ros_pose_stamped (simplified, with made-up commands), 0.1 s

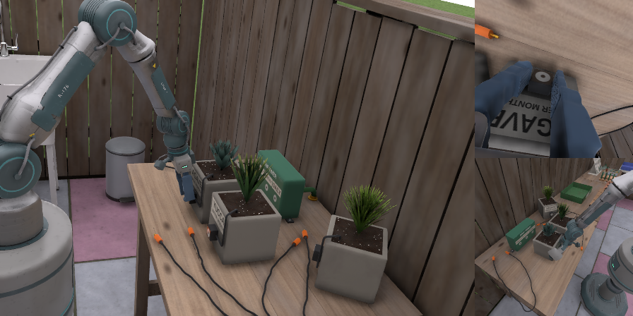R 568 99 890, 22 -5 -97, 21 98 0, 35. Base. Camera -113 -1054 1646, 55 72 -42, 82 -55 12
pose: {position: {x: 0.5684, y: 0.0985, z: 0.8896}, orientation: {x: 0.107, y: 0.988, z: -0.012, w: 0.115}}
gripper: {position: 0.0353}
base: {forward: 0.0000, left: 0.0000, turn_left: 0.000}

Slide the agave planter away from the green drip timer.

pose: {position: {x: 0.5683, y: 0.0989, z: 0.8913}, orientation: {x: 0.107, y: 0.987, z: -0.011, w: 0.119}}
gripper: {position: 0.0524}
